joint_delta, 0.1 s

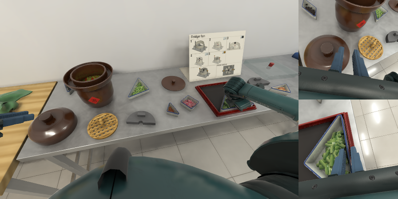R joints 25 72 -40 98 -145 93 113, 394 -569 40, 1 -63 -78, -100 1 -2, 13. L joints -6 45 29 126 -103 80 -20, 422 338 189, 65 -45 -62, -57 -82 0, 21. Torso joints 380. Base. Camera 108 -17 508, 68 -15 -72, -22 -98 0

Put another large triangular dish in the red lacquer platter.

R504498500498502505494505 B500500500
